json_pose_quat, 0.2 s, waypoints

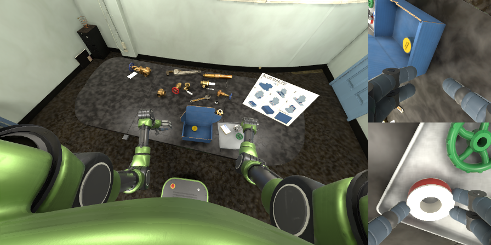R 642 -387 776, 20 17 -97, -66 75 0, 45, tips 0 -31 145, 12 32 147, -12 30 146. L 513 180 877, 25 -68 -69, -24 65 -72, 30, tips 0 24 146, 12 -23 147, -12 -24 147. Base. Camera 100 8 1695, 50 6 -87, 13 -99 0
{"right": {"position": [0.642, -0.387, 0.776], "rotation": [0.124, -0.351, 0.927, 0.046], "gripper": 0.045, "thumb": [0.000, -0.031, 0.145], "index": [0.012, 0.032, 0.147], "middle": [-0.012, 0.030, 0.146]}, "left": {"position": [0.513, 0.180, 0.877], "rotation": [0.070, -0.160, 0.906, -0.385], "gripper": 0.030, "thumb": [0.000, 0.024, 0.146], "index": [0.012, -0.023, 0.147], "middle": [-0.012, -0.024, 0.147]}, "base": [0.000, 0.000, 0.000]}

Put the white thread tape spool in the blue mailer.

{"right": {"position": [0.642, -0.387, 0.786], "rotation": [0.123, -0.348, 0.928, 0.046], "gripper": 0.031, "thumb": [0.000, -0.020, 0.143], "index": [0.012, 0.022, 0.145], "middle": [-0.012, 0.022, 0.145]}, "left": {"position": [0.513, 0.181, 0.877], "middle": [-0.012, -0.023, 0.146]}}
